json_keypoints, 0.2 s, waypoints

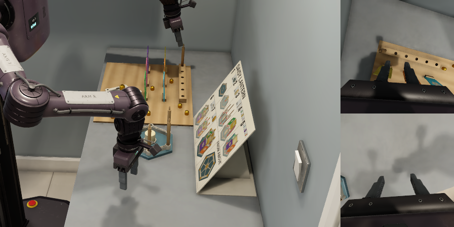R 482 -230 96, -1 0 -100, -19 -98 0, 64. L 499 555 178, 24 9 -97, 35 -94 0, 34. Base. Camera 768 -1345 1123, -12 82 -57, 98 18 4
{"right": {"points": [482.3, -230.6, 215.5, 489.6, -189.5, 95.5, 473.4, -271.4, 95.5]}, "left": {"points": [470.6, 544.8, 293.9, 508.5, 530.0, 177.9, 489.8, 580.3, 177.7]}, "base": [0.0, 0.0, 0.000]}

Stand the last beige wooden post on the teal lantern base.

{"right": {"points": [482.1, -230.6, 215.6, 489.4, -189.4, 95.6, 473.2, -271.4, 95.6]}, "left": {"points": [481.4, 604.8, 263.5, 519.7, 590.5, 147.6, 500.6, 640.8, 147.5]}, "base": [0.2, -0.2, 0.000]}
